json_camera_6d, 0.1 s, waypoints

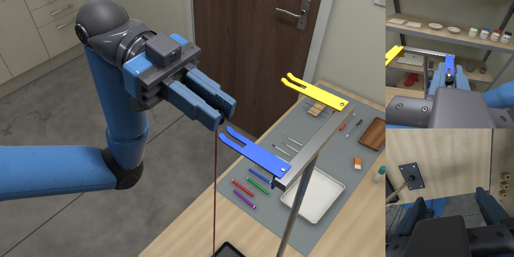R 319 437 712, 6 68 73, 73 47 -49, 94. L 31 -21 411, 73 59 -36, -68 56 -46, 19. Camera 1097, -6 -68 -73
{"right": {"position": [0.319, 0.437, 0.712], "rotation": [0.682, -0.562, 0.468, 0.730, 0.474, -0.493], "gripper": 0.094}, "left": {"position": [0.031, -0.021, 0.411], "rotation": [0.070, -0.583, -0.809, -0.684, 0.563, -0.465], "gripper": 0.019}}

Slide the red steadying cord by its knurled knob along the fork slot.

{"right": {"position": [0.318, 0.437, 0.712], "rotation": [0.681, -0.563, 0.468, 0.730, 0.474, -0.493], "gripper": 0.094}, "left": {"position": [0.052, -0.001, 0.398], "rotation": [0.075, -0.586, -0.807, -0.681, 0.561, -0.471], "gripper": 0.000}}
